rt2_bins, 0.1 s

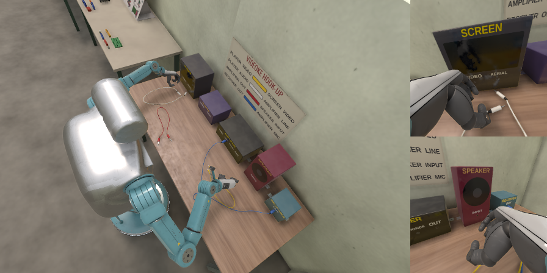R 499 -277 116, 46 45 -76, 70 -71 0, 15, tips 17 25 106, 17 68 108, 6 44 74. L 575 497 59, 16 -51 -85, -95 -30 0, 15, tips 17 -26 106, 17 -68 108, 6 -44 74. Base. Camera 78 -458 1196, 35 37 -86, 85 -51 13

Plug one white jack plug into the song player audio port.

0 128 128 128 128 128 128 214 128 128 128 128 128 128 128 128 128 129 123 123 128 128 126 214 128 128 128 128 128 128 128 128 128 128 128 128
